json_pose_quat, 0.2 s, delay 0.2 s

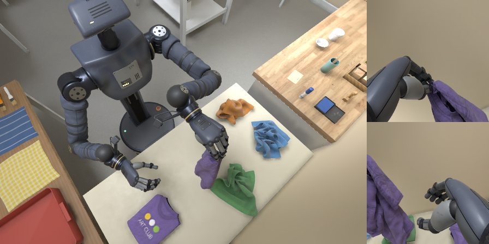R 563 -167 1111, 55 72 -42, 82 -38 43, 47, tips 15 16 124, 21 78 125, 4 79 125, -12 79 122, -28 81 110. L 665 19 1289, 68 0 -74, -74 0 -68, 0, tips 16 -43 124, 21 -56 127, 4 -54 126, -13 -47 121, -27 -49 109. Base. Camera 684 -140 1839, -29 26 -92, 63 78 2
{"right": {"position": [0.563, -0.167, 1.111], "rotation": [0.116, -0.641, -0.545, -0.528], "gripper": 0.047, "thumb": [0.015, 0.016, 0.124], "index": [0.021, 0.078, 0.125], "middle": [0.004, 0.079, 0.125], "ring": [-0.012, 0.079, 0.122], "little": [-0.028, 0.081, 0.110]}, "left": {"position": [0.665, 0.019, 1.289], "rotation": [0.257, -0.660, 0.658, -0.256], "gripper": 0.000, "thumb": [0.016, -0.043, 0.124], "index": [0.021, -0.056, 0.127], "middle": [0.004, -0.054, 0.126], "ring": [-0.013, -0.047, 0.121], "little": [-0.027, -0.049, 0.109]}, "base": [0.000, 0.000, 0.000]}

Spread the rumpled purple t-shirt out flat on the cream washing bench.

{"right": {"position": [0.573, -0.136, 1.124], "rotation": [0.188, -0.660, -0.453, -0.569], "gripper": 0.048}, "left": {"position": [0.678, 0.014, 1.291], "rotation": [0.266, -0.697, 0.623, -0.238], "thumb": [0.020, -0.078, 0.105], "index": [0.019, -0.033, 0.116], "middle": [0.005, -0.043, 0.120], "ring": [-0.013, -0.048, 0.121]}}
